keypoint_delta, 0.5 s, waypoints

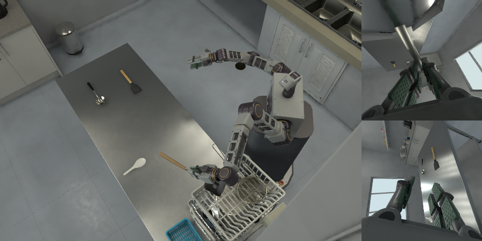R -12 1658 1486, -93 37 4, 36 92 -18, 44. L -14 1496 590, -71 60 36, -49 -7 -87, 12. Camera 2026, -5 85 52, 100 5 0

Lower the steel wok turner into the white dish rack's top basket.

R500499499 L581551398480468496464466478
